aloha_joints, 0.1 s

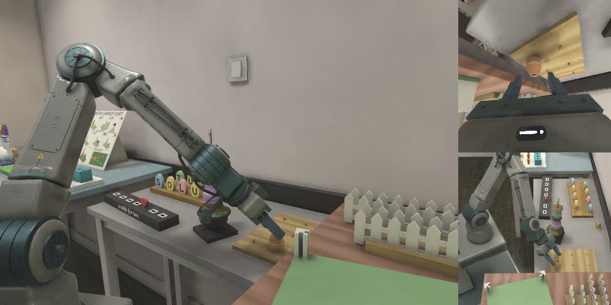R joints -9 33 -80 133 102 33 -89, 324 -410 72, 35 -54 -76, 84 54 1, 55. Torso joints 301. Base. Camera -323 -451 381, 96 20 -19, 20 -98 -4
[-0.156, 0.581, -1.399, 2.324, 1.786, 0.573, -1.562, 0.50, 0.301, 0.000, 0.000, 0.000]

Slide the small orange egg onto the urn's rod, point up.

[-0.087, 0.651, -1.331, 2.321, 1.896, 0.616, -1.632, 0.50, 0.301, 0.000, 0.000, 0.000]
